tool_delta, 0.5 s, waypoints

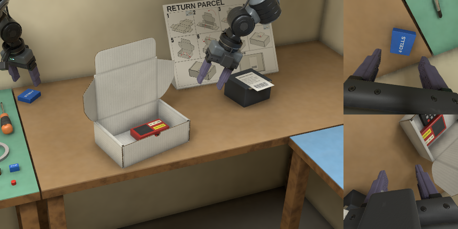R 131 757 1418, -37 93 -3, -92 -37 -14, 57. L -473 841 1571, 10 97 24, -92 0 39, 74. Base. Camera 917, 1 53 85, 100 -2 0

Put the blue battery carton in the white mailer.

R500500500500500500500 L513501556500500500500
